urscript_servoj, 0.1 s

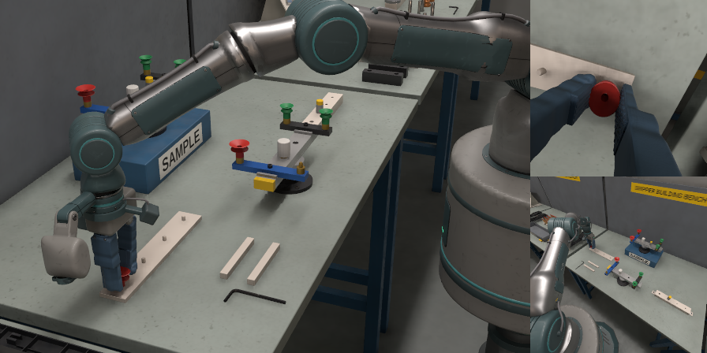R joints -36 71 46 0 63 37, 640 442 30, 0 0 -100, 1 100 0, 26. Torso joints 244. Base. Camera 52 1275 744, 32 -82 -47, -93 -35 -1
servoj([-0.6296, 1.2364, 0.7991, -0.0036, 1.1055, 0.6448])
rq_move(180)
set_torso([0.244])
set_base([0.000, 0.000, 0.0000])

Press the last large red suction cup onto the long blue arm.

servoj([-0.6317, 1.2049, 0.8119, -0.0025, 1.1145, 0.6464])
rq_move(207)
set_base([0.000, 0.000, 0.0007])
